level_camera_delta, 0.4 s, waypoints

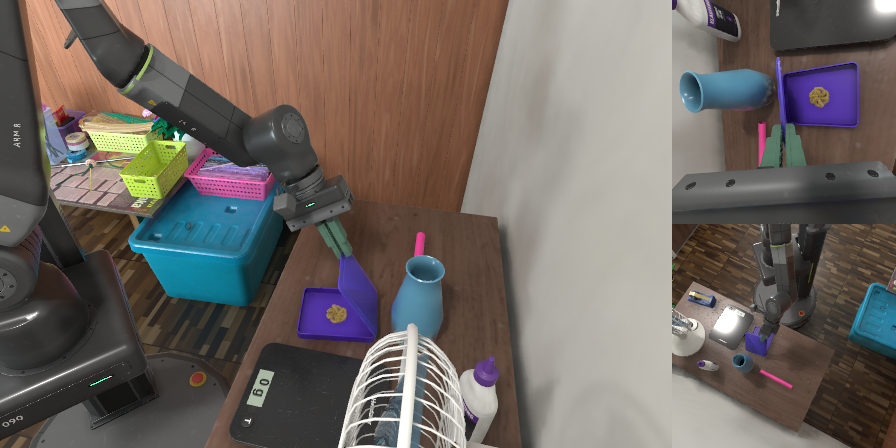R 9 499 535, 45 87 -23, -88 47 7, 4. Camera 639, 0 64 77, 100 1 0

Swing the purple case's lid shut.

R500500500500500500534
